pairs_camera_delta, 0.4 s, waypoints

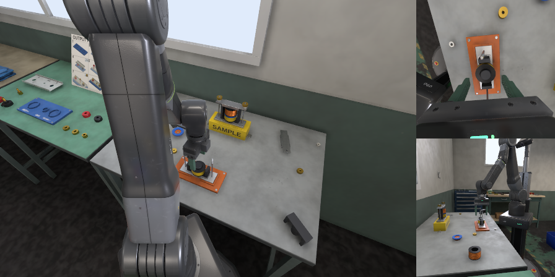R -39 78 758, 0 68 73, 42 -66 62, 72. Base. Head -27 47. Camera 1508, 0 -68 -73

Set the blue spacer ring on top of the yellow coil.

position x=-7 y=-69 z=-54 rotation rx=+1.1 ry=-1.1 rz=+1.0 | base forward=+0 left=+0 turn_left=+0.0 | head pan=+0.1 tilt=-0.1
